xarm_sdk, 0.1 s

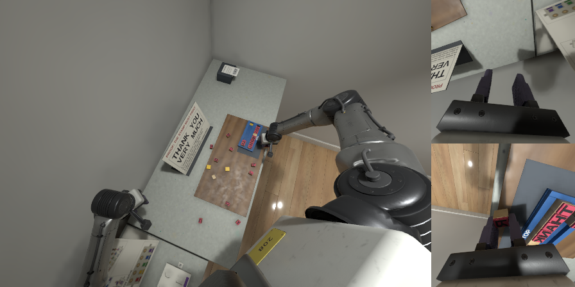R 279 -500 47, 0 0 -100, 62 79 0, 23. L 400 191 298, 0 0 -100, 0 100 0, 40. Base. Head -40 69. Camera 203 -36 965, 28 -23 -93, -64 -77 0
right.set_servo_cartesian([279.4, -499.7, 46.7, -179.9, -0.2, 141.9])
right.set_gripper_position(205)
left.set_servo_cartesian([399.5, 190.6, 297.6, 179.9, 0.0, -179.9])
left.set_gripper_position(364)
base.move(0.0, 0.0, 0.0)
head.move(-39.8, 68.7)

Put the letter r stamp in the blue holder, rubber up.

right.set_servo_cartesian([292.4, -494.3, 82.7, -179.1, -0.5, 138.9])
right.set_gripper_position(0)
left.set_servo_cartesian([399.7, 189.8, 297.6, 180.0, 0.0, -180.0])
base.move(0.0, 0.1, 0.0)
